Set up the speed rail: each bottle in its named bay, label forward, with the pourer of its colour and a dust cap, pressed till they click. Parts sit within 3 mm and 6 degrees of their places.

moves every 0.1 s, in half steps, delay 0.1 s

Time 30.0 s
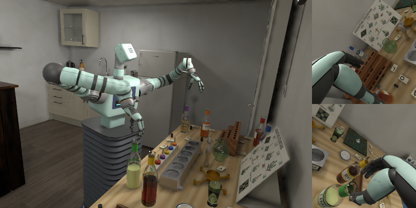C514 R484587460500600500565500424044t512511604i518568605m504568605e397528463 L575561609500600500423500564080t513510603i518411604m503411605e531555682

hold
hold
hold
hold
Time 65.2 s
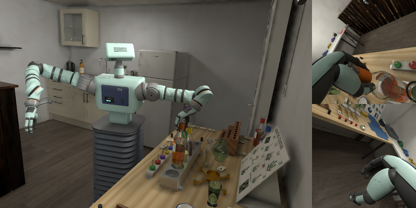C514 R351605493500600500519500402044t513511604i518568605m503568605e312537577 L539589486498600495590504542021t512477604i518443605m504444605e573566564

hold
L498492504498500501500
hold
L499494503
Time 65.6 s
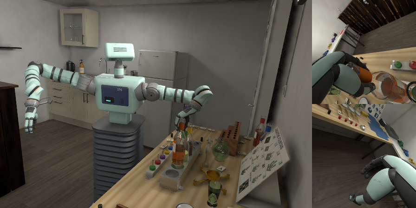C514 R351605493500600500519500402044t513511604i518568605m503568605e312537577 L539589486497600495590505542021t513477604i518443605m504444605e573566565

L498496501500496500500
L500500500500494500500
L501500502500494500500
L501502502500494500500
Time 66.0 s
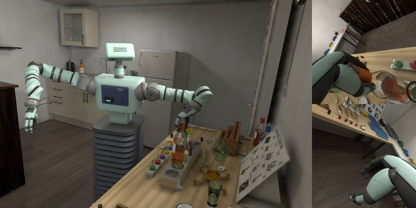C514 R351605493500600500519500402044t513511604i518568605m503568605e312537577 L539590485497600495589505546021t513477604i518443605m504444605e573567565

L499502503500494500500
L499502503
L499504503
L498510504
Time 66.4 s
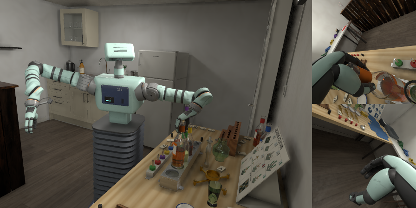C514 R351605493500600500519500402044t513511604i518568605m503568605e312537577 L540593485497600495588505548021t513477604i518443605m504444605e573568566

L498514504e500506504
L498522504e500508504
L498534504499500498500
L497538502
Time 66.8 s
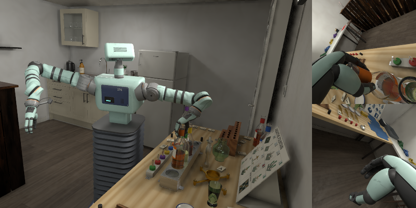C514 R351605493500600500519500402044t513511604i518568605m503568605e312537577 L539600485498600495588504548021t513477604i518443605m504444605e573571567

L497530502
L498520504
L498510504
L499506503
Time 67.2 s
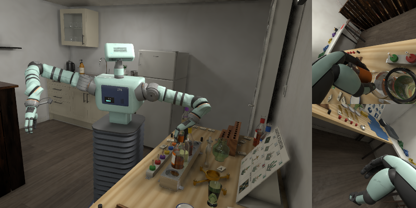C514 R351605493500600500519500402044t513511604i518568605m503568605e312537577 L539606485498600495588504548021t513477604i518443605m504444605e573575567

L499504503
L498500504
L497496502
hold
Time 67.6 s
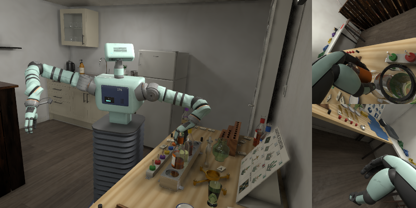C514 R351605493500600500519500402044t513511604i518568605m503568605e312537577 L539607485498600495588504548021t513477604i518443605m504444605e573576567

hold
hold
L499498503t502490498i499508498m500502500
Lt499500500i500501500m500501500
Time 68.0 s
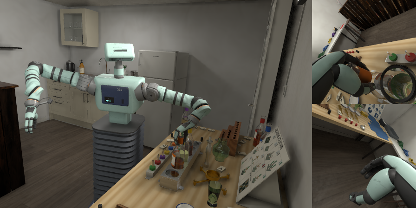C514 R351605493500600500519500402044t513511604i518568605m503568605e312537577 L539608485498600495588504548021t513477604i518443605m504444605e573576567

Lt500501500i500499500m500499500
Lt500501500i500498500m500498500
Lt500502500i500498500m500497500
Lt500503500i500498500m500497500
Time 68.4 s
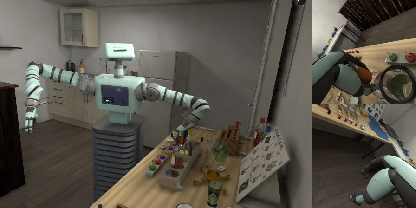C514 R351605493500600500519500402044t513511604i518568605m503568605e312537577 L539608485498600495588504548025t513479604i518440606m504442606e573576567

Lt500508500i500492500m500492500
Lt500509500i500490499m500492500
Li500494500
Li500499500
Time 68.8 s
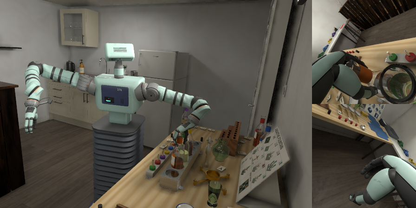C514 R351605493500600500519500402044t513511604i518568605m503568605e312537577 L539608485498600495588504548042t513488604i518431605m504433606e573576567

L499496503
hold
hold
hold
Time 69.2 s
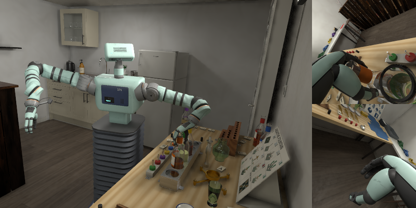C514 R351605493500600500519500402044t513511604i518568605m503568605e312537577 L539608485498600495588504548043t513489604i518432606m504433606e573576567

R510490501500504500500 L499486503
R521482499500510500500 L499472503
R537472496500516500500 L499452503
R555462495500522500500 L499438503
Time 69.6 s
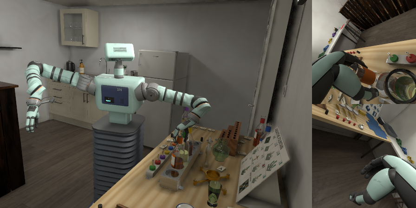C514 R355602492500600500512501401044t513511604i518568605m503568605e314536574 L539602485498600495588504548043t513489604i518432606m504433606e573573567

R569452494500526500500 L499428503502500499500
R575448492497530499500 L499422503503500498500
R570452493497528499500 L499424503505500497500
R561458496500524500500 L498430501506500499500
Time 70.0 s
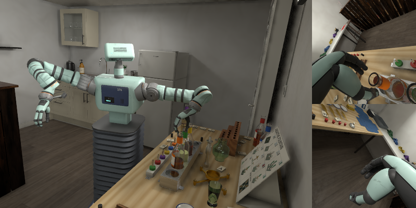C514 R371592490500600500491500400044t513511604i518568605m503568605e320530564 L539586485500600497588502548044t513489604i518432606m504433606e573562564

R543470498500518500500 L497446502504500500500
R528480500500510500500 L498464504503500498500
R513488502500506500500 L498480504
L498490504
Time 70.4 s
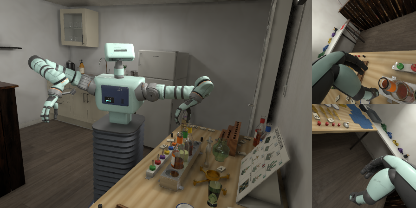C514 R378587489500600500481500402044t513511604i518568605m503568605e325527559 L539578485500600500588500548044t513489604i518432606m504433606e572556563

hold
hold
hold
hold
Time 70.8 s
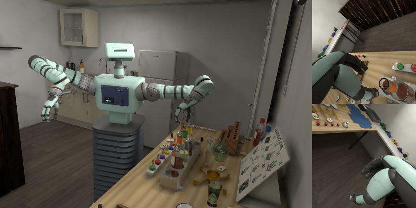C514 R378587489500600500481500402044t513511604i518568605m503568605e325527558 L539578485500600500588500548044t513489604i518432606m504433606e572556563

R497498502
hold
hold
hold
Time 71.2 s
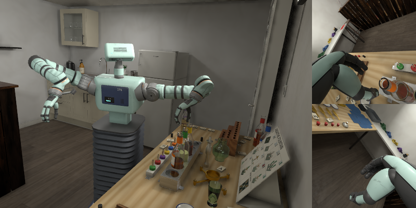C514 R378587489500600500481500402044t513511604i518568605m503568605e325527559 L539578485500600500588500548044t513489604i518432606m504433606e572556563

B499500503
B496500511
B493500524
B489500537
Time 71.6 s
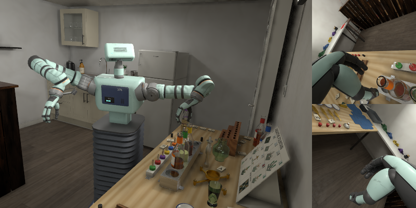C514 R382588488500600500484500401044t513511604i518568605m503568605e327527556 L543578490501600500586499551044t513489604i518432606m504433606e574556569

B485500548
B483500557
R499496505 B481499564
B479499570
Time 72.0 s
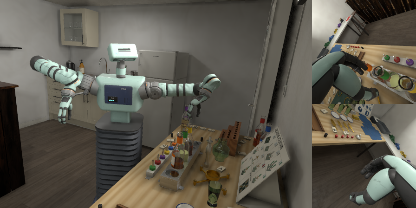C514 R403587487500600500501500400044t513511604i518568605m503568605e337527545 L562578517500600500576500565044t513489604i518432606m504433606e578556599

B477499574
B477499575
B478499574
B479499570
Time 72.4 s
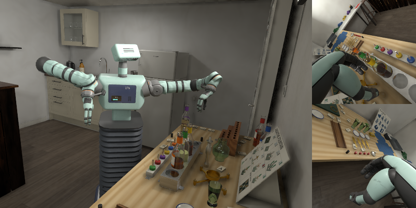C514 R431587491500600500524500403044t513511604i518568605m503568605e354527532 L579578556500600500559500580044t513489604i518432606m504433606e576556640

B480499565
B482500557
B486500548
B489500537
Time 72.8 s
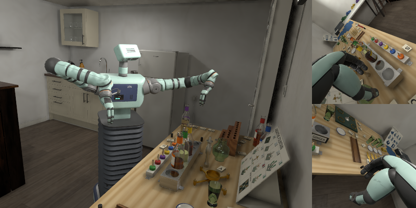C514 R451587499500600500541500409044t513511604i518568605m503568605e369527525 L586578589500600500544500590044t513489604i518432606m504433606e568556670

B493500525
B496500512
B499502507
B501508513
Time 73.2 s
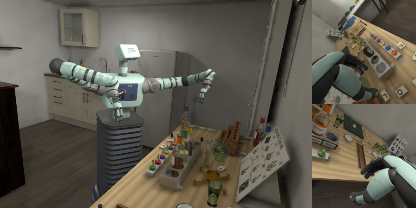C514 R457587501500600500545500411044t513511604i518568605m503568605e374527524 L587578598500600500539500592044t513489604i518432606m504433606e565555679

B503515526
B503521538
B503527549
B503533558
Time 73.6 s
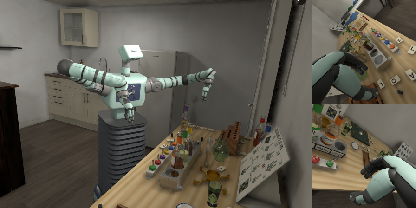C514 R479587507500600500555500416044t513511604i518568605m503568605e394527520 L597578617501600500529499596044t513489604i518432606m504433606e567556696

B504537566
B504539571
B503541575
B503542576
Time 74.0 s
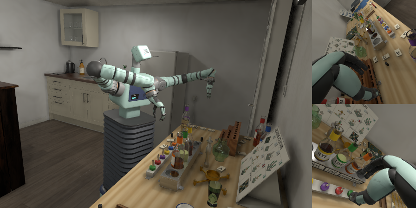C514 R521587525500600500571500430044t513511604i518568605m503568605e433527520 L612578658500600500508500600044t513489604i518432606m504433606e566556729

B503541574
B503538569
B503535563
B503531556
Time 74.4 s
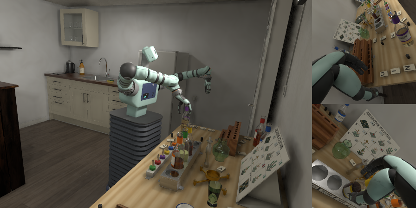C514 R556587553500600499585500447044t513511604i518568605m503568605e472527529 L618579703500600500487500599044t513489604i518432606m504433606e557556761

B503526547
B502519535
B502513523
B501506511
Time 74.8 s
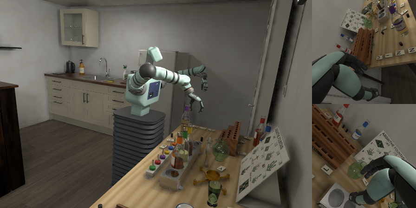C514 R573587570500600499590500457044t513511604i518568605m503568605e491527536 L617579726500600500475500597044t513489604i518432606m504433606e550556777

hold
hold
hold
hold
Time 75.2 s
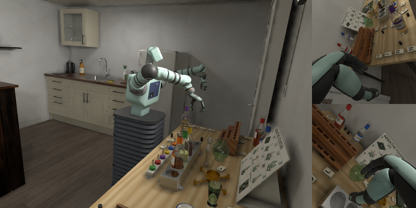C514 R573587570500600500590500457044t513511604i518568605m503568605e492527537 L616578725500600501475500597044t513489604i518432606m504433606e550556777

hold
R500496507500506500500
R499496510500512500500
R498496515500520500500
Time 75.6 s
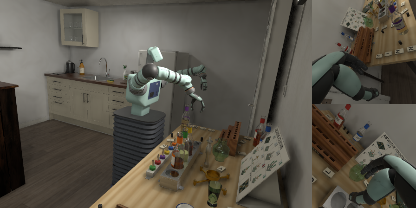C514 R573587572500600500588500453044t513511604i518568605m503568605e494526538 L616578726500600500475500597044t513489604i518432606m504433606e550556777

R498496524500526500500
R501496532500532500500
R503496536500536500500
R503496536500536500500
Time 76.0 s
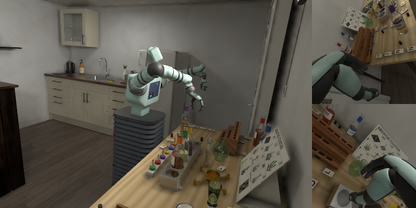C514 R574587578500600500575500434044t513511604i518568605m503568605e503523544 L616578726500600500475500597044t513489604i518432606m504433606e550556777

R501496537500536500500
R500494535499536498500
R499494533499538498500
R500496535500538500500
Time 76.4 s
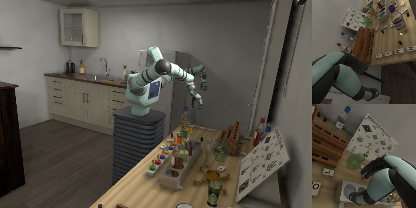C514 R575586586500600499553499415044t513511604i518568605m503568605e513520554 L616578726500600500475500597044t513489604i518432606m504433606e550556777

R499496538500536500500
R498496536502536499500
R497496534502536499500
R497496534500536500500
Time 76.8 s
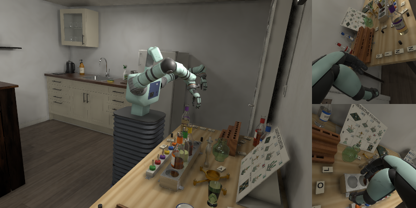C514 R575586594500600500528500404044t513511604i518568605m503568605e522518564 L616578726500600500475500597044t513489604i518432606m504433606e550556777

R497496534500536500500
R497496534500536500500
R496496535500536500500
R494496536500536500500
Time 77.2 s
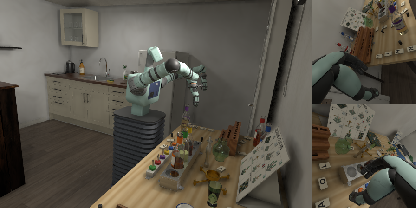C514 R575586602500600499500499400044t513511604i518568605m503568605e528519574 L616578726500600500475500597044t513489604i518432606m504433606e550556777

R493496535500536500500
R492496533502536499500
R492496533502536499500
R490498534500536500500
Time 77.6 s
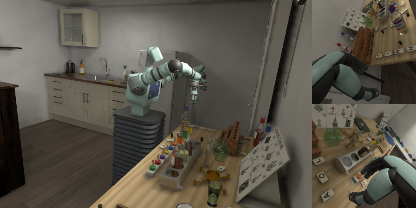C514 R574585610500600500472500404044t513511604i518568605m503568605e532520582 L616578726500600500475500597044t513489604i518432606m504433606e550556777

R488498535500536500500
R488498535500536500500
R490500534500536500500e517524525
R490500534502538499500
